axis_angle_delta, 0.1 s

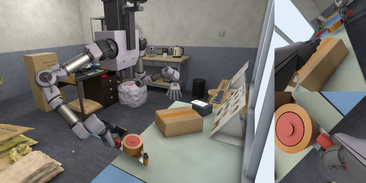R 228 -341 64, 3 94 -35, 17 -35 -92, 0, tips 28 76 92, 24 88 124, 5 28 79, -11 33 63, -27 38 68. L 359 146 134, 11 -26 -96, -37 89 -28, 29, tips 55 -104 75, 30 -143 97, 5 -154 102, -20 -141 102, -45 -123 84. Base. Camera 748 -971 646, -50 79 -35, 85 52 -3

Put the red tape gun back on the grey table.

right position: 0.3 -1.7 -2.9; rotation: -0.69 -0.61 -0.38 5.2; thumb: 0.1 1.1 -1.2; index: 0.0 -0.6 0.1; middle: 0.0 -0.2 -0.1; ring: 0.0 0.1 -0.7; little: 0.0 0.0 0.0
left position: 0.0 0.0 0.0; gripper: 2.9; thumb: 0.0 0.0 0.0; index: 0.0 0.0 0.0; middle: 0.0 0.1 0.1; ring: 0.0 -0.3 -0.4; little: 0.0 0.0 0.0
base: 0.0 0.0 0.0
